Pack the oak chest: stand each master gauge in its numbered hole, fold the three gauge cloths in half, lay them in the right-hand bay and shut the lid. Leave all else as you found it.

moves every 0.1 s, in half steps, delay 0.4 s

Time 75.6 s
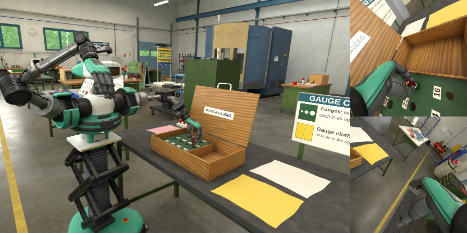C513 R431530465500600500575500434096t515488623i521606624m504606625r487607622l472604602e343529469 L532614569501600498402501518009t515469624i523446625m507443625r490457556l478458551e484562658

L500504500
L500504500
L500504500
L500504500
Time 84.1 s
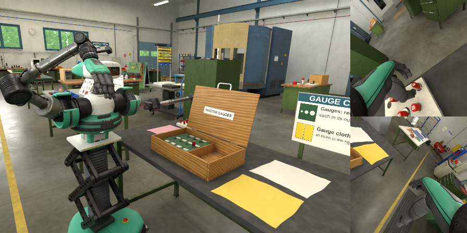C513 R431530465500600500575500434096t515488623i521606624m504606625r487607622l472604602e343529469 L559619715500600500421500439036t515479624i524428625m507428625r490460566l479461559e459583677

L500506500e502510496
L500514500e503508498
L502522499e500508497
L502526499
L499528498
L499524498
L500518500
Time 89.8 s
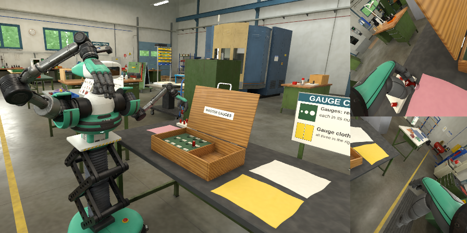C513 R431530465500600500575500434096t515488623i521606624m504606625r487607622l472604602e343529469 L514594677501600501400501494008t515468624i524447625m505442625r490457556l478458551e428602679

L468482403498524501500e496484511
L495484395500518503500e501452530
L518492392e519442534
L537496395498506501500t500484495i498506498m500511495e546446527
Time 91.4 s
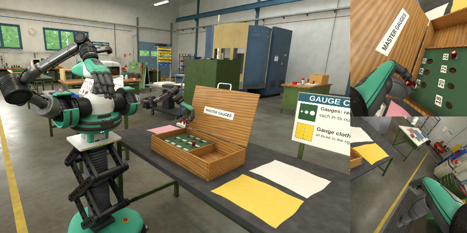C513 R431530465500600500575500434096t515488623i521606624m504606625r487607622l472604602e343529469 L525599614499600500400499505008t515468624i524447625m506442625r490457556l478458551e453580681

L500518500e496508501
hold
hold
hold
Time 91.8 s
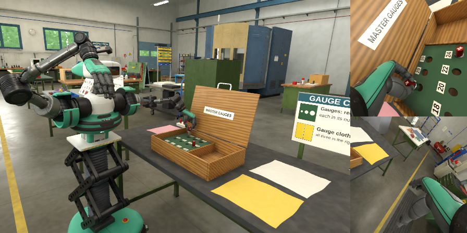C513 R431530465500600500575500434096t515488623i521606624m504606625r487607622l472604602e343529469 L527611614500600500400500501008t515468624i524447625m506442625r490457556l478458551e453578682

hold
hold
hold
Lt499484495m500512494
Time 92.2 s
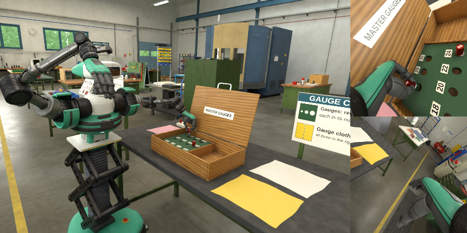C513 R431530465500600500575500434096t515488623i521606624m504606625r487607622l472604602e343529469 L527612613500600500400500501008t515468624i524447625m506442625r490457556l478458551e452579682

hold
hold
L496502498500500497500
L495504496
L495506496500500497500t501483494i499504498
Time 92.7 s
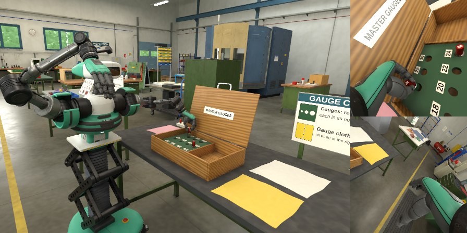C513 R431530465500600500575500434096t515488623i521606624m504606625r487607622l472604602e343529469 L527612613500600500400500501008t515468624i524447625m507442625r490457556l478458551e452579682

L496506498
hold
hold
L500500500
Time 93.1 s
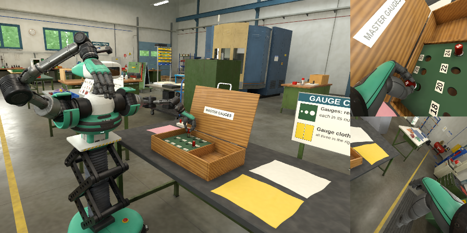C513 R431530465500600500575500434096t515488623i521606624m504606625r487607622l472604602e343529469 L526613613501600500400501501008t514468624i524448625m507442625r490457556l478458551e451579682

hold
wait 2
L500500500
L500504500
L500506500
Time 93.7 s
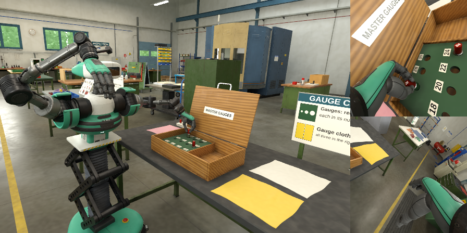C513 R431530465500600500575500434096t515488623i521606624m504606625r487607622l472604602e343529469 L526614613502600500400502501008t514468624i524447625m507442625r490457556l478458551e451579682

L500508500
L500508500t502484495
hold
hold
Lm498513493
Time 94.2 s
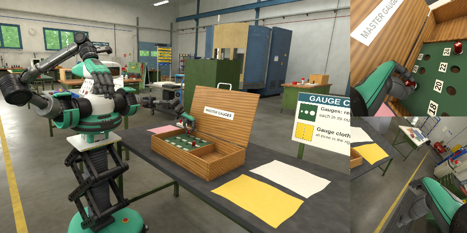C513 R431530465500600500575500434096t515488623i521606624m504606625r487607622l472604602e343529469 L526615613502600500400502501008t514468624i524447625m507442625r490457556l478458551e451579682

hold
hold
L500504500
L500510500
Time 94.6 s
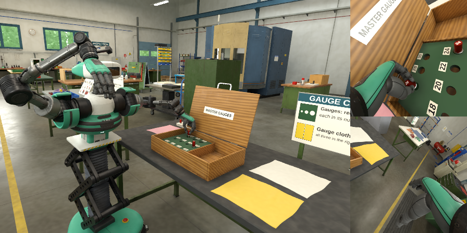C513 R431530465500600500575500434096t515488623i521606624m504606625r487607622l472604602e343529469 L526616613502600500400502501008t515468624i524447625m507442625r490457556l478458551e451579682

L498512501
L498510501
L500506500
hold
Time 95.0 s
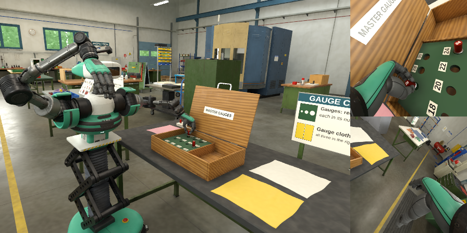C513 R431530465500600500575500434096t515488623i521606624m504606625r487607622l472604602e343529469 L526616613502600500400502501008t516468624i524447625m505443625r490457556l478458551e451579682

Lt499483495
hold
Lt499488496i499503499m500509495
Lt500496499i500501500m500503499
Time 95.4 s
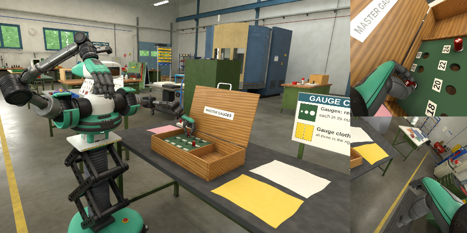C513 R431530465500600500575500434096t515488623i521606624m504606625r487607622l472604602e343529469 L526619613502600500400502501008t516468624i524447625m505443625r490457556l478458551e450579683

Lt500501500i500499500m500499500
Lt500501500i500499500m500499500
Lt500502500i500498500m500499500
Lt500502500i500498500m500498500
Lt500505500i500492500m500494500r500501501l500501501
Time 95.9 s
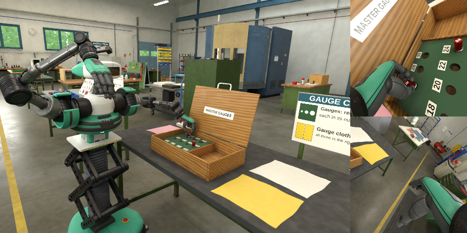C513 R431530465500600500575500434096t515488623i521606624m504606625r487607622l472604602e343529469 L526619613502600500400502501009t516468624i524447625m505443625r490457556l478458551e450579682

Lt500506500i500488500m501492500r500500503l500500503
Lt500503500r500501504l500501504
Lm501496500r500501503l501503504
Lr500503504l501502504
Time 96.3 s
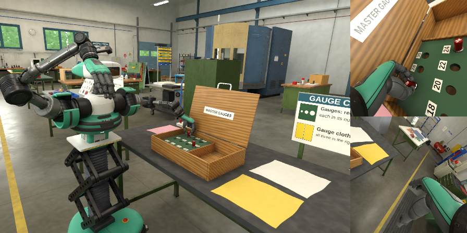C513 R431530465500600500575500434096t515488623i521606624m504606625r487607622l472604602e343529469 L526619613502600500400502501014t516471625i524444625m505440625r490457556l478458551e450579683

Lr500502504l501501504
Li500499500r500502503
Lr500500502
Lr500500502
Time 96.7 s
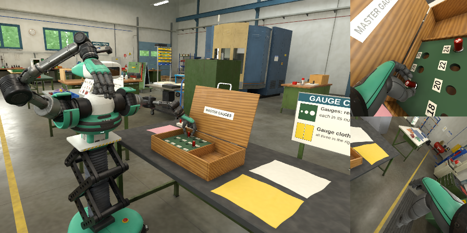C513 R431530465500600500575500434096t515488623i521606624m504606625r487607622l472604602e343529469 L526619613502600500400502501028t515475625i524433625m506432625r490458560l478460555e450579683

hold
hold
L500492500
L497478500
L497458500
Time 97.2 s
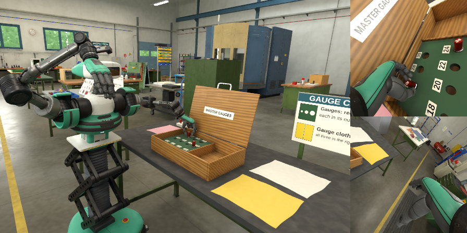C513 R431530465500600500575500434096t515488623i521606624m504606625r487607622l472604602e343529469 L526619613502600500400502501029t516475625i524432625m506432625r490460565l479461559e450579683

L494440502500502500500e505508496
L477426510500512500500
L459418519501520502500
L444418529500526503500
L440422537500526503500e461530505
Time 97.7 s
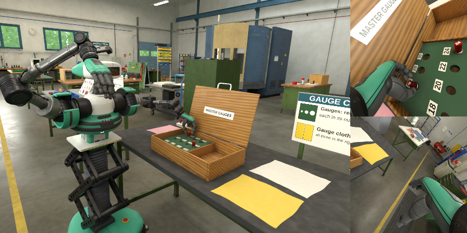C513 R431530465500600500575500434096t515488623i521606624m504606625r487607622l472604602e343529469 L526614613502600500400502501029t516475625i524432625m506432625r490460566l479461559e451579682

L437436552500522503500e451542502
L438450566501518502500e443544501
L437470579500512503500e433546499
L441482587500508503500e428546495
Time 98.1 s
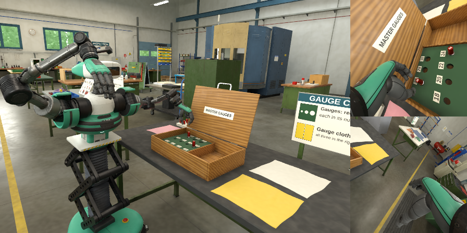C513 R431530465500600500575500434096t515488623i521606624m504606625r487607622l472604602e343529469 L519599616501600500401501512029t516475625i524432625m506432625r490460566l479461559e446582683

L446492593e426544489
L453498595501498502500e431538486
L465506598501494502500e453542478
L479510597501490502500e504572459
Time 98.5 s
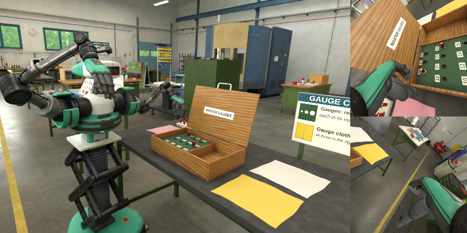C513 R431530465500600500575500434096t515488623i521606624m504606625r487607622l472604602e343529469 L506588629501600500403501525029t516475625i524432625m506432625r490460566l479461559e435591683

L501516596500486500500e545580447
L521522595501480502500e551560455
L541526592501474502500e522518486
L556526585501470502500e486478518
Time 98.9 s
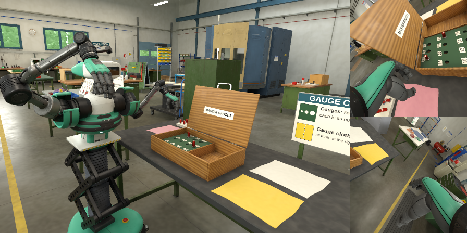C513 R431530465500600500575500434096t515488623i521606624m504606625r487607622l472604602e343529469 L497587648501600500403501525029t516475625i524432625m506432625r490460566l479461559e422600680

L564528582501470502500e468452537
L567530580503468500500e480454533
L571530579502468499500e505470519
L575530576502468499500e524480512
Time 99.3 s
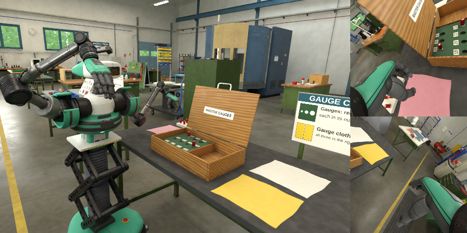C513 R431530465500600500575500434096t515488623i521606624m504606625r487607622l472604602e343529469 L500591667500600499401500512029t516475625i524432625m506432625r490460566l479461559e428611672

L575530576502468499500e532482508
L572532576502468499500e536480507
L572530576503468498500e541478506
L572530576503468498500e545476506
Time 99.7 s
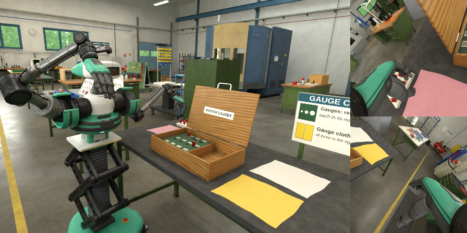C513 R430530465500600500575500434096t515488623i521606624m504606625r487607622l472604602e343529469 L512597683499600499400499491029t516475625i524432625m506432625r490460566l479461559e426604678

L572530576502468499500e551474503
L572530576502468499500e557468501
L573530578502468499500e562464498
L572530576503468498500e566460494
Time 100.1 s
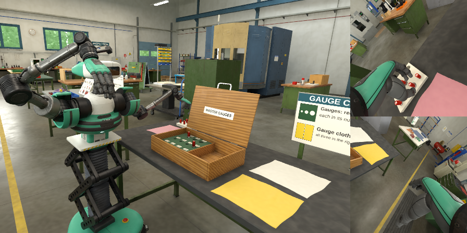C513 R431530465500600500575500434096t515488623i521606624m504606625r487607622l472604602e343529469 L525603696499600499404499473029t516475625i524432625m506432625r490460566l479461559e433599680

L563534568503470498500e561464491
L553538555504476499500
L534536537504484499500
L515526516
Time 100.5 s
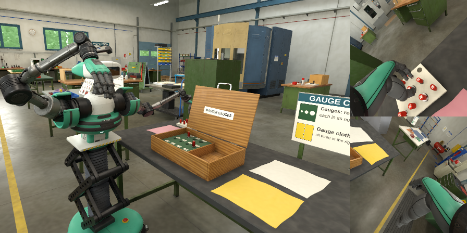C513 R431530465500600500575500434096t515488623i521606624m504606625r487607622l472604602e343529469 L541610714499600498413498451029t516475625i524432625m506432625r490460566l479461559e445593680

L504516505
hold
hold
hold
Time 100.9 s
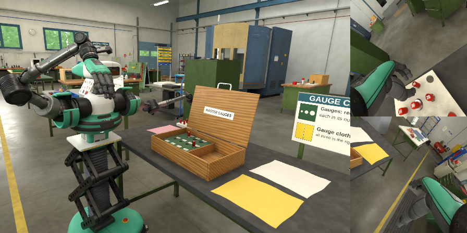C513 R431530465500600500575500434096t515488623i521606624m504606625r487607622l472604602e343529469 L551617725499600499422499437029t516475625i524432625m506432625r490460566l479461559e456586678

hold
hold
hold
hold
hold
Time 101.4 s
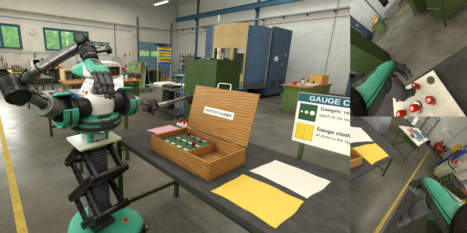C513 R431530465500600500575500434096t515488623i521606624m504606625r487607622l472604602e343529469 L552619726500600500423500436029t516475625i524432625m506432625r490460566l479461559e456586678

L500508497
L499518496
L498528497
L499532498
L500530500
L500522500
hold
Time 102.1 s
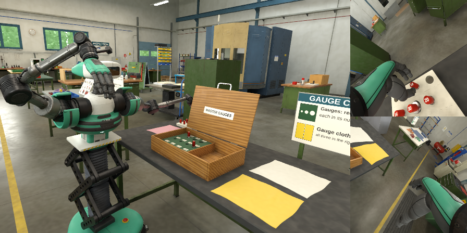C513 R431530465500600500575500434096t515488623i521606624m504606625r487607622l472604602e343529469 L552622725500600501423500436029t516475625i524432625m506432625r490460566l479461559e455587678

hold
hold
L500500500t499494500i500504500m500505500
hold
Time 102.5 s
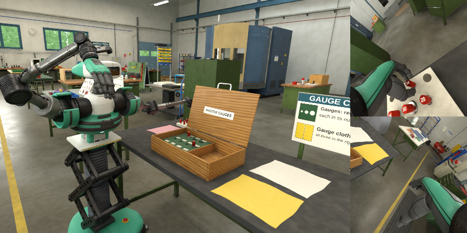C513 R431530465500600500575500434096t515488623i521606624m504606625r487607622l472604602e343529469 L551627725500600500423500436029t516475625i524432625m506432625r490460566l479461559e454589678

Lt500494500i500504500m500505500
Lt500495500i499504500m500505500
Lt500495500i500504500m500505500
Lt500500499i500504500m500505500
Lt500501499i500504500m500500499
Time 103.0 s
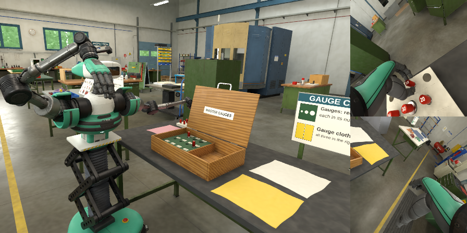C513 R431530465500600500575500434096t515488623i521606624m504606625r487607622l472604602e343529469 L551628725500600500423500436021t515471625i524435625m506435625r490460566l479461559e454589678

Li500505500m500500499
Li500505500
Li500505500
Li500502500
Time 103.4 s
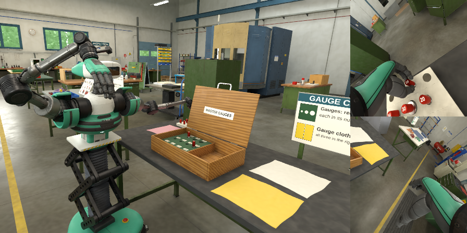C513 R431530465500600500575500434096t515488623i521606624m504606625r487607622l472604602e343529469 L551627725500600500423500436014t515468625i524439625m506440626r490460566l479461559e454589678

Lt501494499i499502499m500502499
Lt501491498m500503499r500500497l500500497
Li499502499l501500497
Lt501491497i499504498m500504498r500500497
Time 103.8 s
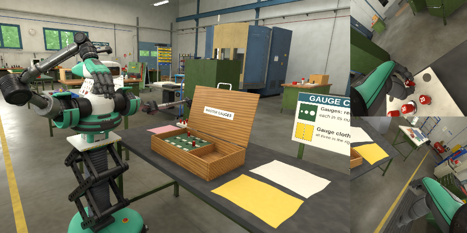C513 R431530465500600500575500434096t515488623i521606624m504606625r487607622l472604602e343529469 L551628725500600500423500436013t515470624i524444626m506439625r490460566l479461559e454589678

Lt501491497i499505498m500506498r500500497l501499498
Ll501499498
Lt500490497i499505498r500500497l500500498
Lm500506497r500499497l500500498
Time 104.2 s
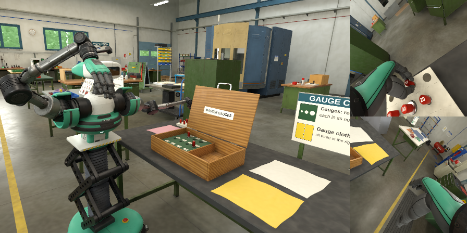C513 R431530465500600500575500434096t515488623i521606624m504606625r487607622l472604602e343529469 L551628725500600500423500436010t515467624i524444625m506440625r490460564l479461558e454589678

L500496500t500489497m500507497l500500498
L500492500r500499498l500499498
L500486500r500499498
L500480500t501488496l500499499
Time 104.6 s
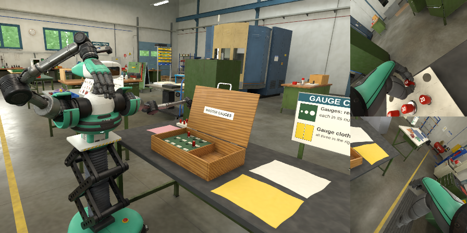C513 R431530465500600500575500434096t515488623i521606624m504606625r487607622l472604602e343529469 L551628725500600500423500436009t516467623i524445625m506440625r490460561l479460555e454589678

L499470498
L499458498t501487496i499505499m499508497r499499499l500499499
L496442495500502500500t501486495i499506498m499509496e506492501
L490424490500504500500r500498499
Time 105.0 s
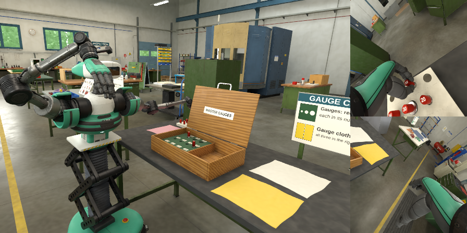C513 R431530465500600500575500434096t515488623i521606624m504606625r487607622l472604602e343529469 L551626725500600500423500436009t515467624i524446625m506440625r490459557l479459552e454588678

L474424472500512500500t501486496m500510496
L453440450500522500500r500499500
L437460435498530501500
L431468427498532501500e442542504
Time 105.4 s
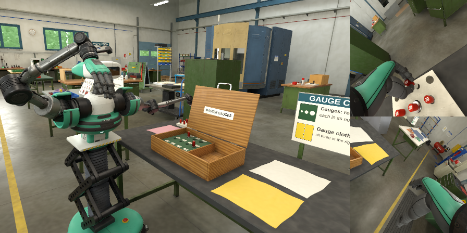C513 R431530465500600500575500434096t515488623i521606624m504606625r487607622l472604602e343529469 L551620725500600500423500436008t515466623i524446625m506440625r490458556l478458551e455587678

L428474424498534501500e444542500
L430476423498534501500e449538497
L429476421498536501500
L430474420498536501500
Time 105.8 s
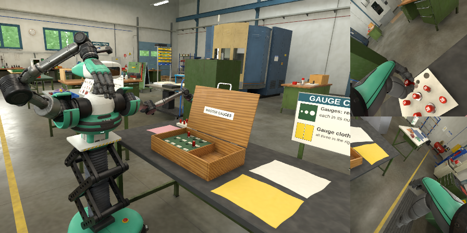C513 R431530465500600500575500434096t515488623i521606624m504606625r487607622l472604602e343529469 L545607718501600501416501445007t515466624i524447624m506440625r490457556l478458551e447590680

L429476421498534501500
L430476423498534501500e465524491
L430476423498536501500e473524488
L431476422498536501500e476522488
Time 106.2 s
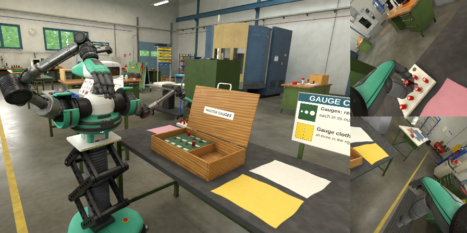C513 R431530465500600500575500434096t515488623i521606624m504606625r487607622l472604602e343529469 L529600700501600501405501469007t515466624i524447624m506440625r490457556l478458551e436598680

L430476420497536502500e480518490
L431476422497534502500e476510496
L440478420498536501500e485506497
L451482421498536501500t500486495i499504499m500511495e496506495
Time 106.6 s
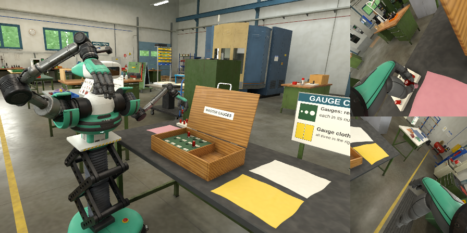C513 R431530465500600500575500434096t515488623i521606624m504606625r487607622l472604602e343529469 L515595685501600501400501492007t515466624i524447624m506440625r490457556l478458551e428603678

L464486421498536501500e498498501
L478488423498536501500e490478513
L491492423498538501500e494472518
L499496424497538502500
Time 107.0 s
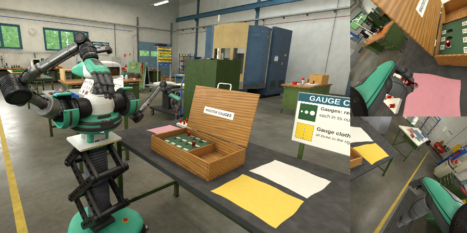C513 R431530465500600500575500434096t515488623i521606624m504606625r487607622l472604602e343529469 L501590669501600501401501516007t515466624i524447624m506440625r490457556l478458551e423605677

L509500427498536501500
L519502427498536501500
L523504426498536501500e546486504
L525504428497536500500e547488502
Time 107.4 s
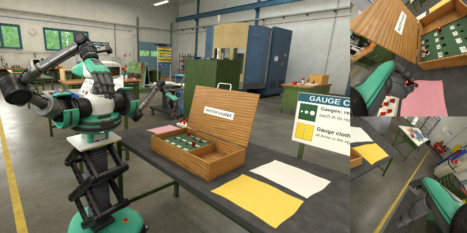C513 R431530465500600500575500434096t515488623i521606624m504606625r487607622l472604602e343529469 L496588653501600501408500540007t515466624i524447625m507440625r490457556l478458551e422603679

L522506427499536498500e544488501
L521508426499534498500e544482501
L517514424500534500500e544480501
L511518420500536500500e543480500
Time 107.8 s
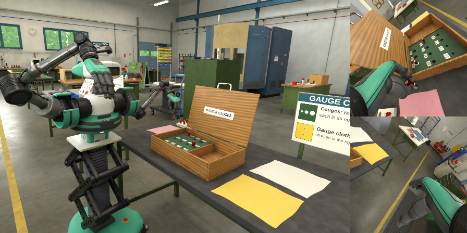C513 R431530465500600500575500434096t515488623i521606624m504606625r487607622l472604602e343529469 L499589639499600501422499562007t515466624i524447625m507440625r490457556l478458551e429599680

L505528418499534498500e534482499
L496538417497532500500e526488498
L490550429497526500500e513494497
L491558449499518498500e499502498
